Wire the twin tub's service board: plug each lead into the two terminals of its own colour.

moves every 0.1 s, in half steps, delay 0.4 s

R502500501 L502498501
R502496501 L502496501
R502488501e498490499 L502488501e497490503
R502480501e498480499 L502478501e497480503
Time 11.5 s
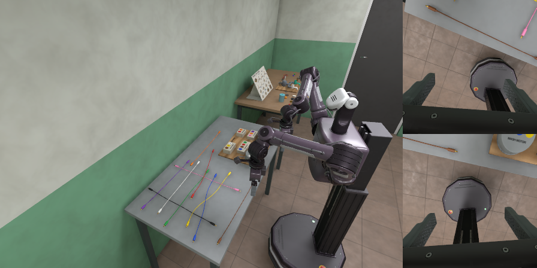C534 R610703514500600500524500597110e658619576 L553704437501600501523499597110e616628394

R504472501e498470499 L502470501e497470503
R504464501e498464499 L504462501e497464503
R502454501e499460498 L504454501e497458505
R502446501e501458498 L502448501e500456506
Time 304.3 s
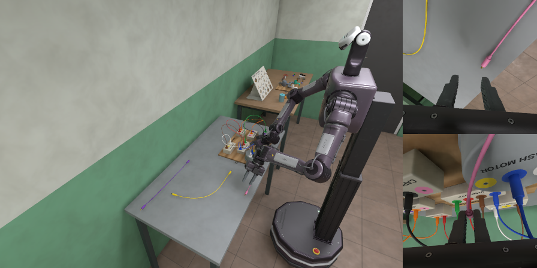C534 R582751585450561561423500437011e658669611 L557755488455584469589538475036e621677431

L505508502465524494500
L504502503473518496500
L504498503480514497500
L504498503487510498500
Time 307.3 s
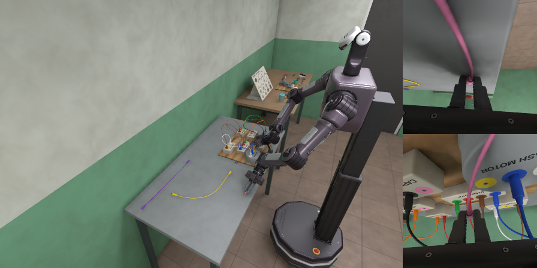C534 R582751585450561561423500437011e658669611 L557772486444561445570500429011e604678454

R503482501487514509500 L503482501517488502500
R504482503482520514500 L502482504522484504500
R504472503478524518500 L503480510531478506500
R504460503472528524500 L503472519538474507500
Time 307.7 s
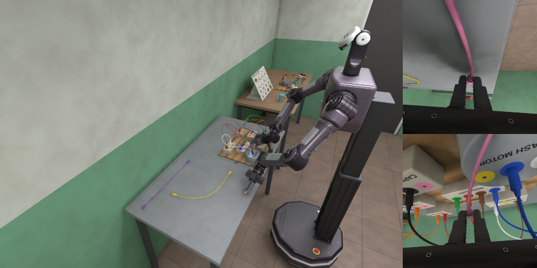C534 R582748585450561561421498438011e659669612 L557770486444563445571503430011e605677452

R505450502467534527500 L502462526545468508500
R506440503462542531500 L503454535552464509500
R508436502459546533500 L502444542555464509500
R505436502457546534500 L499436550555462509500
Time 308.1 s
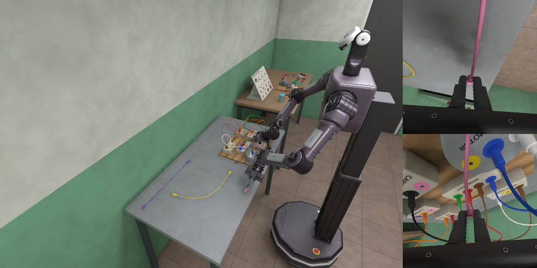C534 R582743586453565559414480453011e663670614 L557766488450571451580518443011e607677446

R504436500456546537500 L499434553555460509500
R504436500456548537500 L498434556555460509500
R505436502455548535500 L497432558556460511500
R505440504455548535500 L499432557556460511500
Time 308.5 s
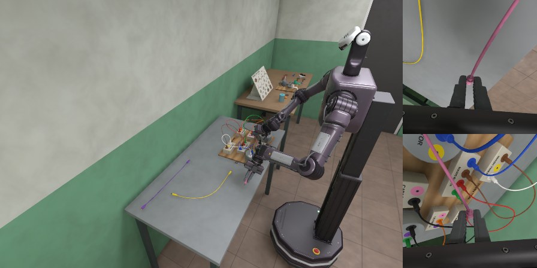C534 R583730586455571553413451492011e672673617 L557755496456585470589539478011e617679437

R506448508456548537500 L498432556555462509500
R507460510458548536500 L499432557555462509500
R508474516456548537500 L500432559555460509500
R510484522456548537500 L498432560553462510500
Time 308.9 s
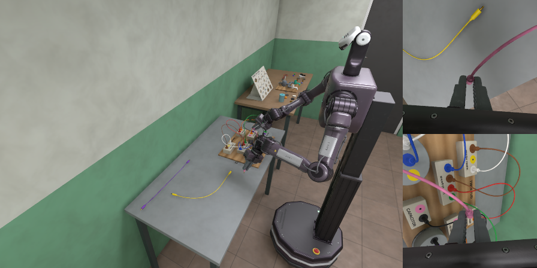C534 R584716586453576545436435541011e680677617 L556741508455589494586545525011e630686438

R511492526455546535500 L498434556550466509500
R511498528457546534500 L499438553546468510500
R512502527461544532500e548534454 L499446546538474507500
R511500528464540530500 L498456535532478505500
